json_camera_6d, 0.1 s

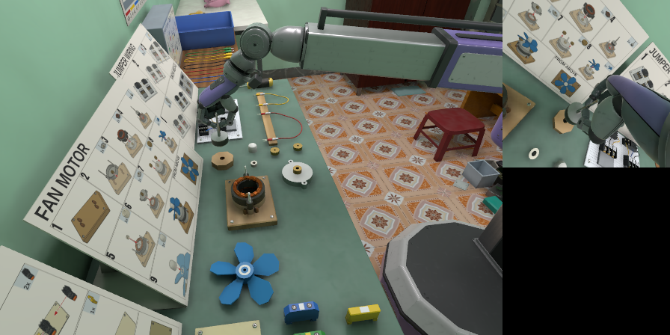R -85 -100 770, 6 76 65, -99 11 -3, 0, tips 18 37 104, 20 56 104, 7 33 75, -8 29 67, -17 30 60. Base. Camera 538, -7 -76 -65
{"arm": {"position": [-0.085, -0.100, 0.770], "rotation": [0.099, 0.645, -0.758, -0.993, 0.113, -0.033], "gripper": 0.000, "thumb": [0.018, 0.037, 0.104], "index": [0.020, 0.056, 0.104], "middle": [0.007, 0.033, 0.075], "ring": [-0.008, 0.029, 0.067], "little": [-0.017, 0.030, 0.060]}, "base": [0.000, 0.000, 0.000]}

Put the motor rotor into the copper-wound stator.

{"arm": {"position": [-0.068, -0.094, 0.727], "rotation": [0.100, 0.645, -0.758, -0.993, 0.115, -0.033], "gripper": 0.000, "thumb": [0.018, 0.041, 0.102], "index": [0.020, 0.050, 0.101], "middle": [0.007, 0.033, 0.072], "ring": [-0.008, 0.029, 0.065], "little": [-0.016, 0.031, 0.059]}, "base": [0.000, 0.000, 0.000]}
